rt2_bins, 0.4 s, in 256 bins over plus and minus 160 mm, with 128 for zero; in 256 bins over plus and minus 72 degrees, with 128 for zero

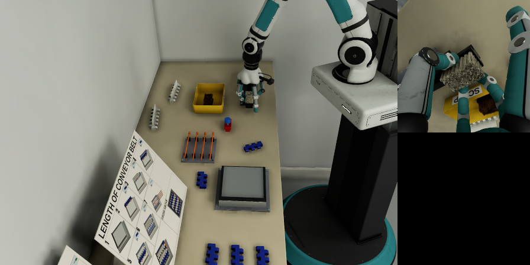R 350 -272 74, 5 -2 -100, 92 -38 6, 32, tips 0 -25 147, 89 -29 145, 14 19 145, -14 19 145, -89 -29 145. Base. Camera 942 1064 1056, -20 -75 -62, -95 31 -6

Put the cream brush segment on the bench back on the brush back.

0 110 87 128 128 128 128 227 128 128 128 128 128 128 128 128 128 127 128 129 128 128 128 128 128 128
